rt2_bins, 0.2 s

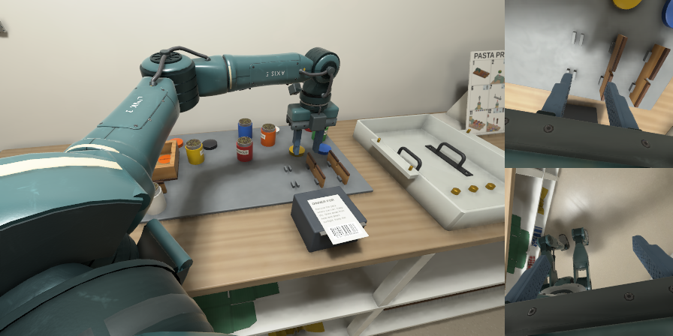R 391 -279 400, 0 0 -100, 0 -100 0, 110. L 551 314 111, 0 0 -100, 82 -57 0, 44. Base. Head 45 39. Camera 90 60 453, 55 55 -63, 70 -71 0

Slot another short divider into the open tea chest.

0 128 128 128 128 128 128 0 144 111 122 128 128 128 152 128 128 128 128 128
